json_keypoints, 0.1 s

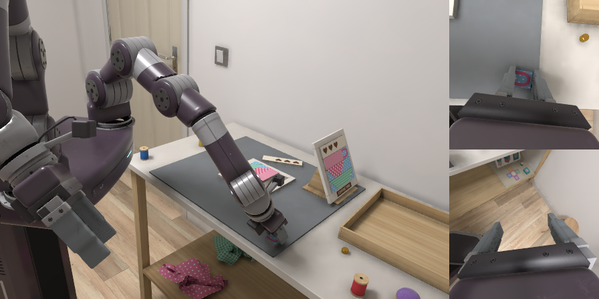R 286 -384 1095, 67 -12 -73, 31 -85 42, 94. L 561 15 830, 38 40 -83, 71 -70 -1, 36. Base. Camera 486 -745 1432, -9 90 -44, 99 12 5
{"right": {"points": [205.6, -369.4, 1183.3, 268.2, -335.3, 1071.2, 303.7, -432.2, 1119.5]}, "left": {"points": [515.0, -32.8, 929.4, 581.0, -4.3, 829.4, 541.2, 34.7, 829.8]}, "base": [0.0, 0.0, 0.000]}

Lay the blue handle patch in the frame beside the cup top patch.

{"right": {"points": [205.4, -369.2, 1183.3, 268.1, -335.2, 1071.2, 303.6, -432.1, 1119.7]}, "left": {"points": [514.8, -32.3, 936.4, 579.1, -2.3, 836.6, 543.6, 32.5, 836.5]}}
